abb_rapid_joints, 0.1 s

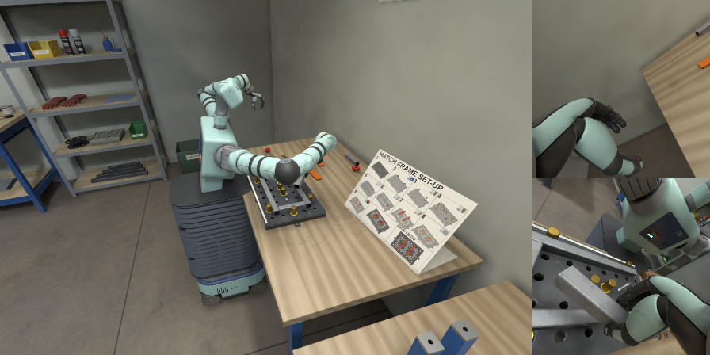R joints 88 84 -67 105 -82 113 47, 418 -262 100, 1 -1 -100, -75 66 -2, 19, tips 13 23 104, 19 54 105, 4 55 105. L joints 107 129 -59 136 130 -101 88, 361 379 240, 0 -1 -100, -94 -34 0, 45, tips 13 -10 104, 17 -67 105, 3 -69 105. Torso joints 163. Base. Camera 24 -1230 762, 18 82 -54, 97 -25 -5
T_ROB_R: MoveAbsJ [88.2,83.7,-67.2,105.4,-82.2,113.5,47.4], vmax, fine, tool0;
T_ROB_R: g_MoveTo 18.8;
T_ROB_R: Set_thumb [12.7,23.3,104.4];
T_ROB_R: Set_index [18.7,54.0,105.4];
T_ROB_R: Set_middle [3.5,55.3,104.8];
T_ROB_L: MoveAbsJ [107.1,128.6,-59.3,136.2,130.2,-101.0,87.6], vmax, fine, tool0;
T_ROB_L: g_MoveTo 45.5;
T_ROB_L: Set_thumb [12.7,-10.0,104.3];
T_ROB_L: Set_index [17.2,-67.4,105.3];
T_ROB_L: Set_middle [3.0,-68.7,105.3];
Set_torso [162.8];
Set_base [0.0,0.0,0.0];

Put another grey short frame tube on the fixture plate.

T_ROB_R: MoveAbsJ [80.3,92.8,-60.8,117.4,-71.3,92.5,74.8], vmax, fine, tool0;
T_ROB_R: g_MoveTo 4.1;
T_ROB_R: Set_thumb [17.9,58.4,87.4];
T_ROB_R: Set_index [16.6,30.5,94.5];
T_ROB_R: Set_middle [3.8,43.7,99.7];
T_ROB_L: MoveAbsJ [107.1,128.5,-59.3,136.2,130.1,-101.0,87.6], vmax, fine, tool0;
T_ROB_L: g_MoveTo 45.6;
T_ROB_L: Set_thumb [12.8,-9.3,104.3];
T_ROB_L: Set_index [17.2,-68.2,105.3];
Set_base [0.0,0.1,0.0];
